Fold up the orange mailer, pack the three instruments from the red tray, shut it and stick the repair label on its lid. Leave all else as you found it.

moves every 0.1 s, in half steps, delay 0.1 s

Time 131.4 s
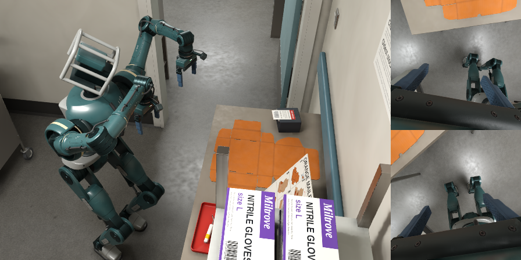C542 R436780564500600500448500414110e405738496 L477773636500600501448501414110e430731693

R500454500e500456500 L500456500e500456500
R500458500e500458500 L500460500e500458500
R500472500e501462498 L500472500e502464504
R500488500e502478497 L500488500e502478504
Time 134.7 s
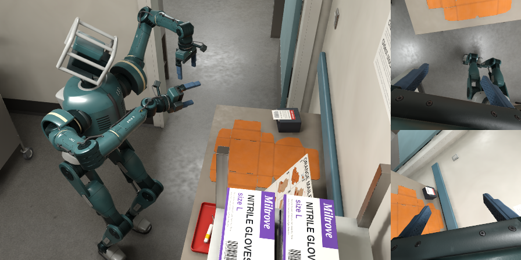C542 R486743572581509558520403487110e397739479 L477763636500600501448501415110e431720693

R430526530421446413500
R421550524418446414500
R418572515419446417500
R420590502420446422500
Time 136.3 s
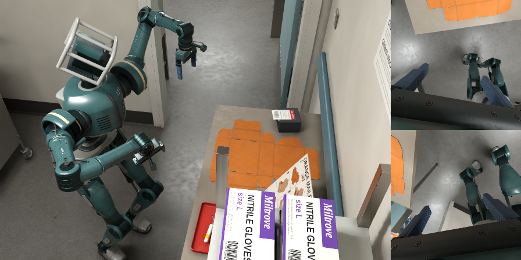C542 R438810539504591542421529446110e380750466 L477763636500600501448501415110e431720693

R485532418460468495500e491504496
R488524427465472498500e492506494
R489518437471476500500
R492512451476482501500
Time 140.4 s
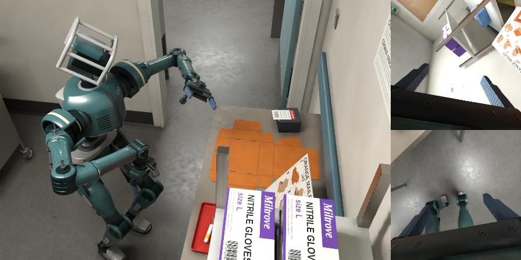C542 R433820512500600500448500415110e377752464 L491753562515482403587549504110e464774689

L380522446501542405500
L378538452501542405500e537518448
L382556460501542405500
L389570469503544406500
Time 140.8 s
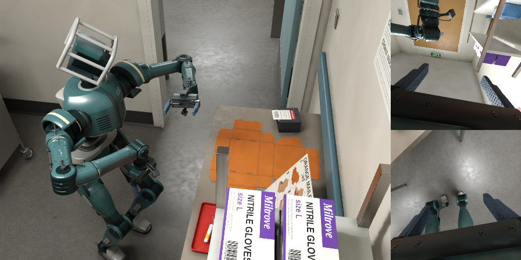C542 R433820512500600500448500415110e377752464 L466759552473487404595483475110e472778679

L400584477505544407500
L416594485505544407500
L432600493505544410500
L451604498507544411500
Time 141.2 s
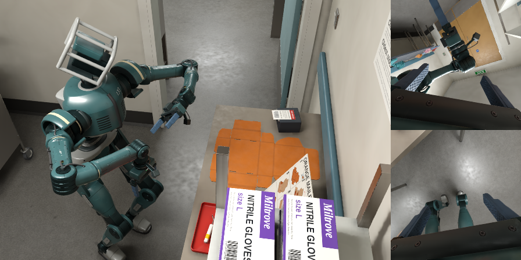C542 R433820512500600500448500415110e377752464 L446777548445518418552431450110e479779668

L469604503507544413500e524476446
L487602506508542416500
L505598511513540420500
L524596518521538422500e517464449
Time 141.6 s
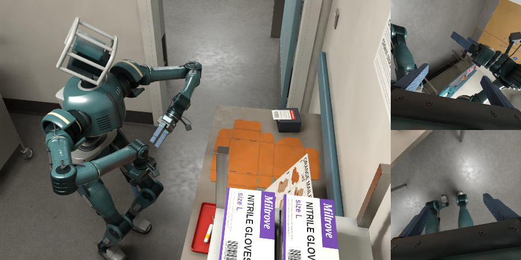C542 R433820512500600500448500415110e377752464 L441798548446557438486422440110e484775657

L542586528529532431500e515450452
L552570534536518447500e511444462
L554550541537504460500e505448474
L552534544536496471500e502452479
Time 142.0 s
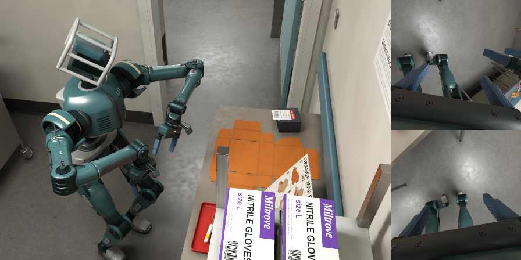C542 R433820512500600500448500415110e377752464 L450815555469588463444452433110e487767648

L548526544534492477500e500454486
L547516541529490481500e498458489
L543510541527490482500e497462493
L539506536523490484500e497468493
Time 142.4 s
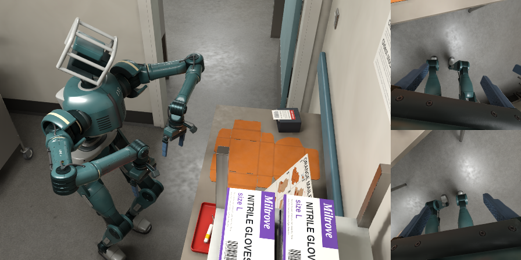C542 R433820512500600500448500415110e377752464 L460819564486598483442478421110e487757645

L534504532520490484500e496470495
L530502527516492487500e496476495
L526500522512494489500e497480498
L521500516509494494500e497484498
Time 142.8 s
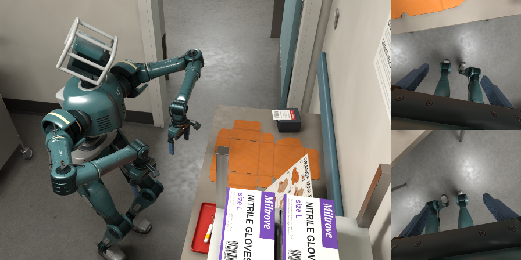C542 R433820512500600500448500415110e377752464 L467820570497600496446495416110e486751644

L512498511506496494500
hold
hold
L500500500
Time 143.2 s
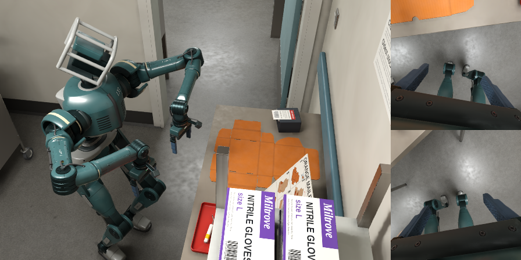C542 R433820512500600500448500415110e377752464 L470820572500600500448500415110e485748644

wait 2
B501501502
B505506508
B512513516
B519520526
L503502502 B524526534
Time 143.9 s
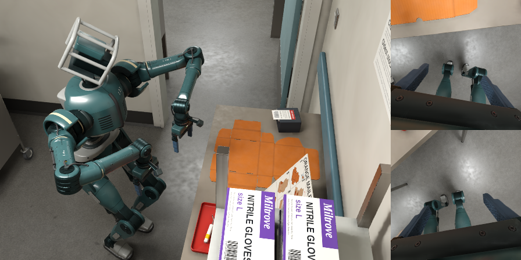C542 R438820515500600500450500414110e383752465 L472820575501600500450500413110e487748647

B528531540
B531535545
B533537548
B533537548
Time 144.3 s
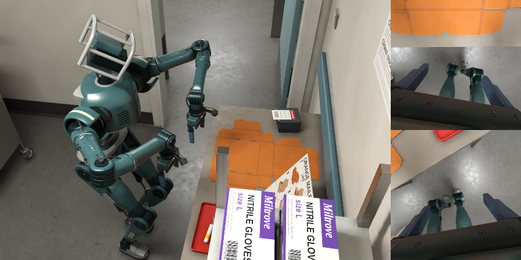C542 R462820528500600500460500408110e413752472 L490820592500600500460500408110e496748665

B531535546
B529532542
B525528537
B521523530
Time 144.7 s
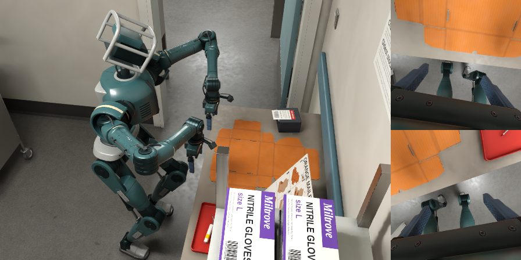C542 R489820547500600500472500404110e447752485 L508820615500600500473500404110e504749688

B515517522
B509509512
hold
hold
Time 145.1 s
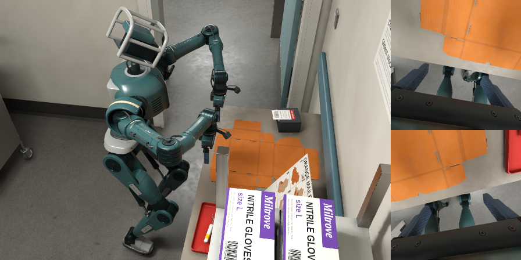C542 R501820559500600500479500402110e464752494 L516820627500600500479500402110e507749700

hold
hold
hold
R531500487 L533518483499500497500
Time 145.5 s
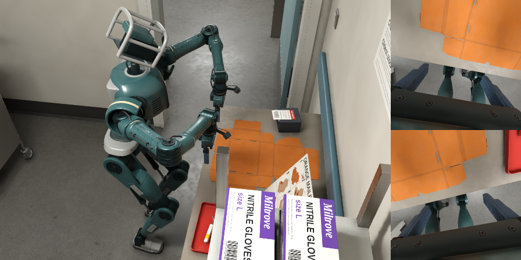C542 R501820558500600500479500402110e464752494 L515820627500600500479500402110e507749700

R562500476500498500500 L568536466498500492500
R578502470 L585546458498498492500
R578502470500496500500 L585546458498498492500
R575500471 L584544460497498491500
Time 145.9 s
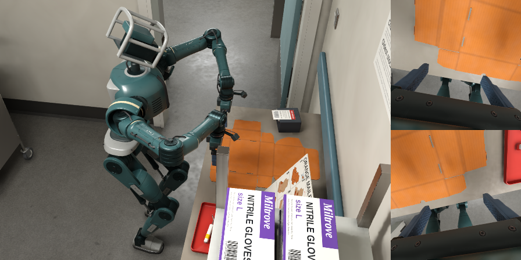C542 R511820554500600500480500402110e466753495 L527826621504600499480500402110e510752693

R571500473 L584544460498500489500e519524446
R545500482 L586544461498500489500e517522442
L585546458498498489500
L584546460497498491500
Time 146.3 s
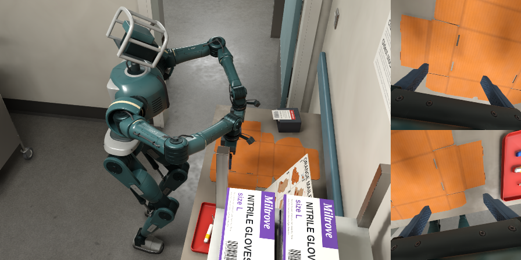C542 R525820549499600500481500402110e470754499 L544835613510599498480500402110e515757682

L579550464497500491500
R500500500500498500500 L558568474498500492500
L533580483
R500500500500500500500 L513564494
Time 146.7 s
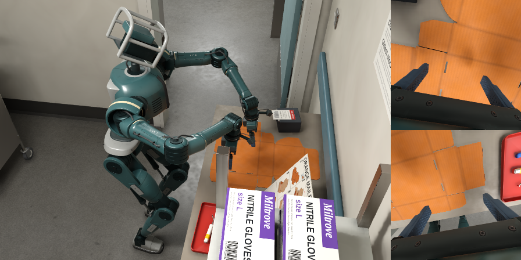C542 R525820549500600500482500402110e470754499 L559846606516599497481500402110e517766670

L504538501
L502522501
L500520500
L500522500
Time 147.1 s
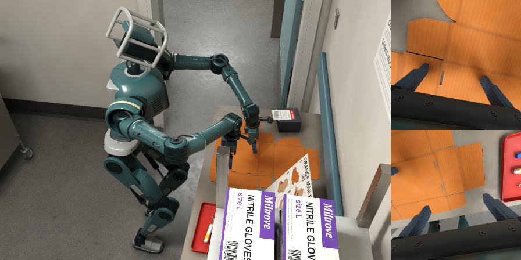C542 R525820549500600500482500402110e470754499 L561855605517598497481500402110e517772666

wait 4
R504502498
hold
hold
hold
L500518500
R507508500500500500460 L496514502
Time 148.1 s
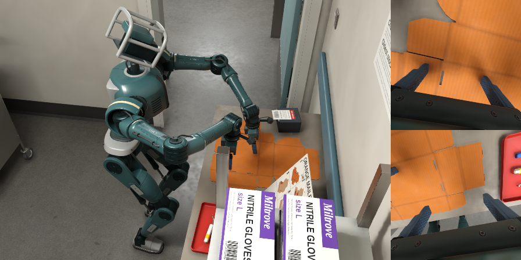C542 R525820549500600500482500402110e470755498 L561855605518598498481501402110e517772666

R524536497500500500460 L481514507
R540564493500500500460 L465514513
R549580492499500502460e532532531 L447514518
R548576493500500500460e533532534 L441514523
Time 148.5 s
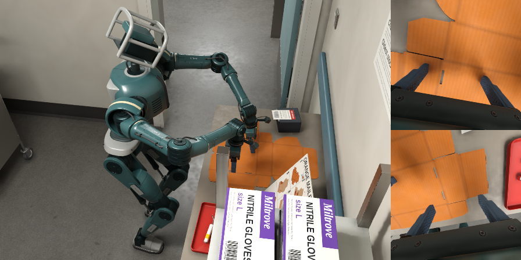C542 R531829548500600500482500402086e472758500 L558855606519598498480501402110e517771668

R531550497498500499460e517526518 L442514522
R511520498498500499460e506514506 L449514519
R503500499501500498460 L466514511
R500500500501500498460
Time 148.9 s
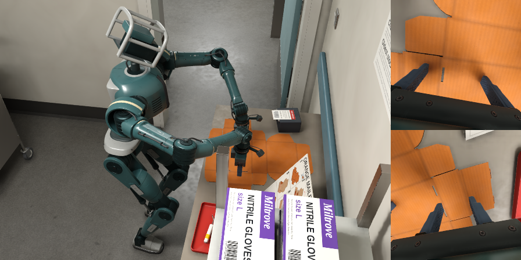C542 R536837547500600500482499402050e477763505 L548855609519598497480501402110e516768675

R503498499500500500460 L492514504
R500500500500500500464
R502500501
hold
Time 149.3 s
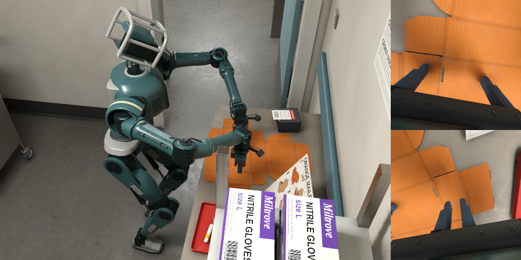C542 R536837548500600500482500402014e476763505 L548855610519598497480501402110e516768675

hold
R499500502
hold
hold
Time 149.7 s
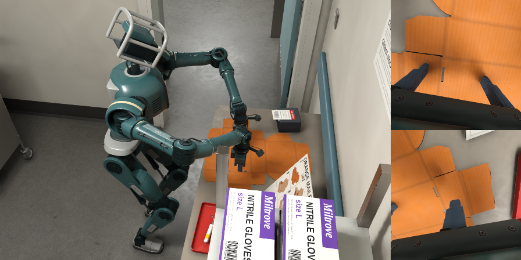C542 R536837548500600500482500402000e476763505 L548855610518598497480501402110e516768675

hold
R487500501500494500500 L482514505498502503500
R475500505500488500500 L469514506498508503500
R479500503 L461514505498510503500
R492500502 L456514504498512503500
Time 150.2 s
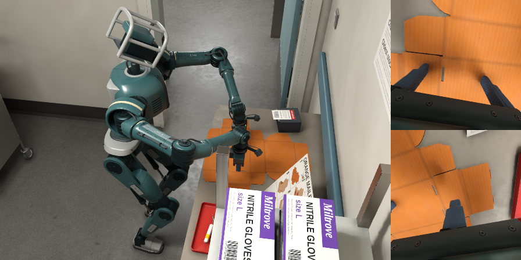C542 R533837548500600500486500401000e475763503 L546855610519598497477501403110e516768676

L458514506498512503500
L462514506499510504500
L473514504
hold
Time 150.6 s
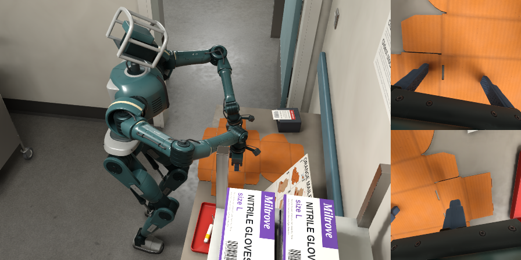C542 R532837548500600500487500401000e475763503 L539855611519598495469501405110e516767679

hold
hold
R532526478 L492524502
R560550456 L492532502
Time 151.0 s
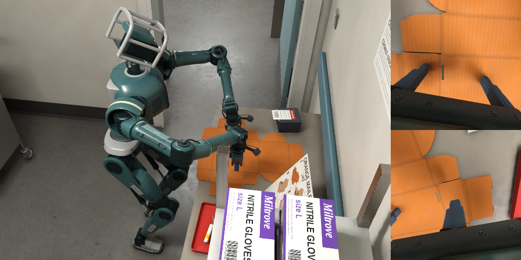C542 R532837548500600500487500401000e475763503 L538855611518598495469501405110e516767679

R575564445499498502500
R570560448 L491534503
R547550466
R519538486
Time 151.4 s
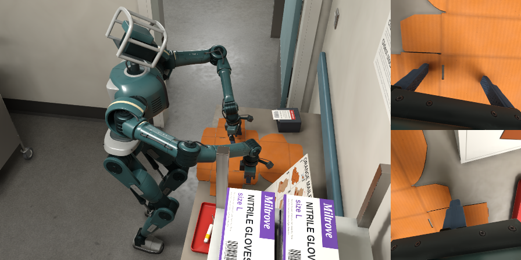C542 R546849538499600500488500401000e480771510 L538855611519598495469501405110e516767679

R506528499
R503522499
R503516499
R503512499
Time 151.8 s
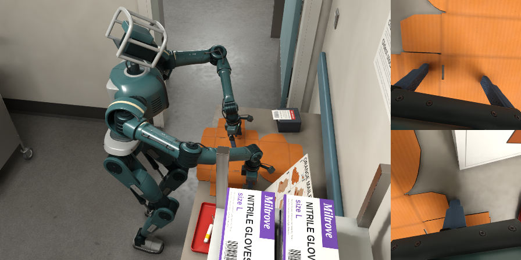C542 R547854537500600500488500401000e481775512 L538855611519598495469501405110e516767679

R503508499
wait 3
R503508499
R503510499
R503512499
hold
hold
R503506499
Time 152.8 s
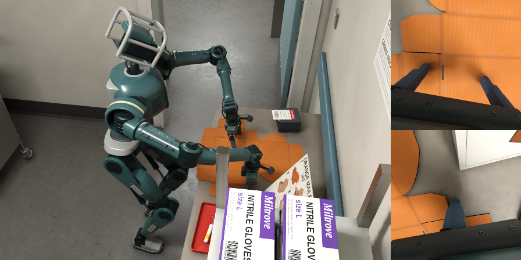C542 R547855537500600500488500401000e481776512 L538855611519598495469501405110e516767679

R502502501
R503500507
R504500515
R506500516
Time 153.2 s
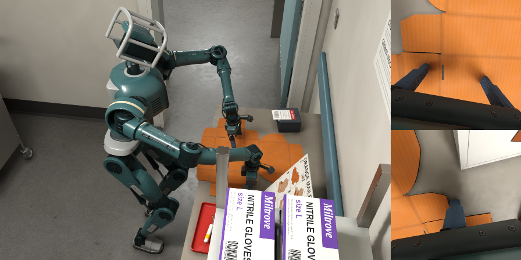C542 R547855538500600500488500401000e481775512 L538855611519598495469501405110e516767679

R504502512
R505502511
hold
hold
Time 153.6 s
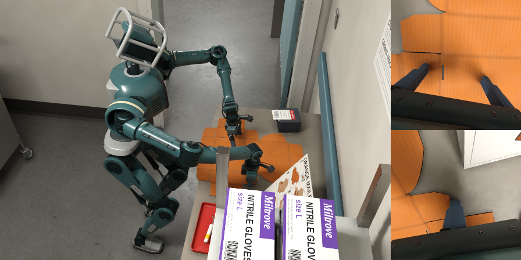C542 R547855539500600499488499401000e482775514 L538855611519598495469501405110e516767679

R503506509
R504508508
hold
R504506508
R504498508
R503486509
R504476512
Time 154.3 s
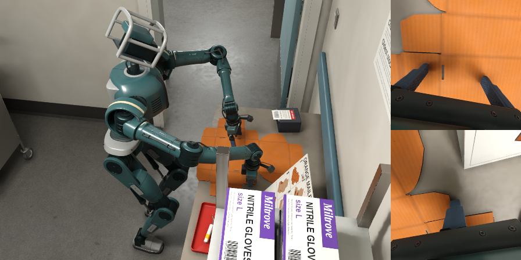C542 R547854539500600499488499401000e482775513 L538855611519598495469501405110e516767679

R504472515
R505472518511500498500
R504472522519500496500
R507472529527498496500
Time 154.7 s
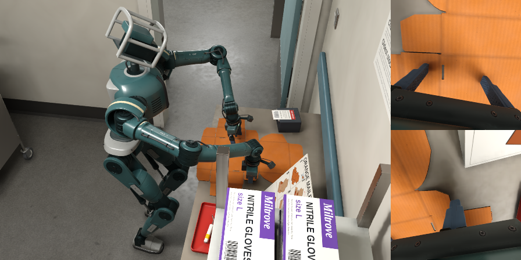C542 R548848540501600502487502401000e481772512 L538855611519598495469501405110e516767679

R507474536531498497500
R509482544534500496500
R510490550534500496500
R510496557531500497500
